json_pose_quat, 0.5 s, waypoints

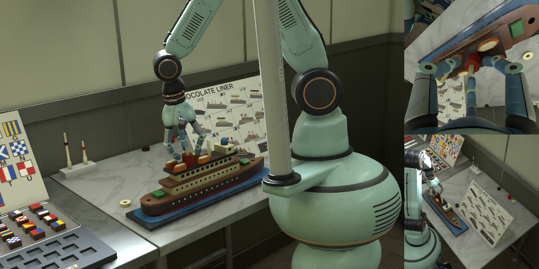R 252 233 986, -1 -16 -99, 87 49 -9, 46, tips 0 -31 147, 27 16 146, -27 15 146. Base. Camera -777 988 1430, 75 -59 -30, -63 -77 -6
{"arm": {"position": [0.252, 0.233, 0.986], "rotation": [0.037, 0.499, 0.862, -0.074], "gripper": 0.046, "thumb": [0.000, -0.031, 0.147], "index": [0.027, 0.016, 0.146], "middle": [-0.027, 0.015, 0.146]}, "base": [0.000, 0.000, 0.000]}

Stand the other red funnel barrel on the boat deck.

{"arm": {"position": [0.335, 0.217, 1.024], "rotation": [0.042, 0.496, 0.864, -0.074], "gripper": 0.047}}
